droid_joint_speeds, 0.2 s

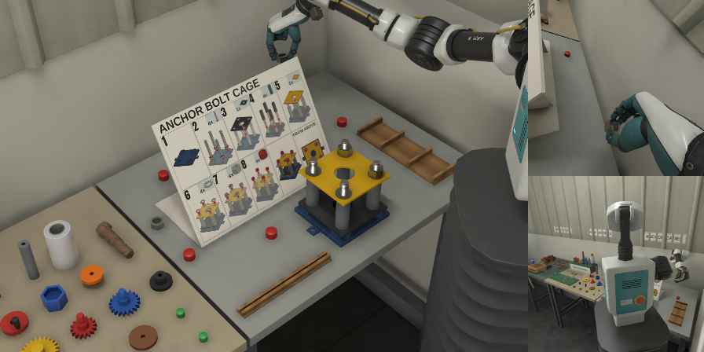R joints 41 48 56 52 -71 -25, 525 -620 198, 0 0 -100, 100 -1 0, 24, tips 15 29 125, 20 70 128, 1 65 133, -10 40 66, -21 39 60. Torso joints 412. Base. Camera 405 1039 1237, 8 -75 -66, -100 -9 -2

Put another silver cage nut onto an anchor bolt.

[-0.02, -0.01, -0.02, 0.00, 0.02, -0.01, 0.90, 0.000, 0.000, 0.000, 0.000, 0.000, 0.000, 0.000, 0.000, 0.000, 0.000, 0.000, 0.000, 0.000, 0.000, 0.000, 0.100, 0.000, 0.000, 0.00]
